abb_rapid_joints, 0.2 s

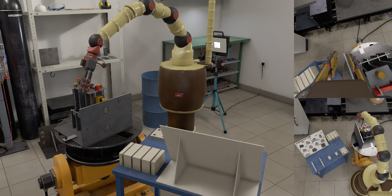R joints 34 39 24 58 2 34 16, 744 -477 969, 36 -23 -90, -75 -64 -14, 40. Torso joints 225. Base. Camera 2057 206 1439, -91 -22 -34, -23 97 -1
MoveAbsJ [34.1,38.6,23.9,57.8,1.8,34.1,15.7], vmax, fine, tool0;
g_MoveTo 40.3;
Set_torso [225.4];
Set_base [0.0,0.0,0.0];

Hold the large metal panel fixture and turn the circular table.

MoveAbsJ [34.2,37.6,23.3,58.0,1.7,36.0,15.8], vmax, fine, tool0;
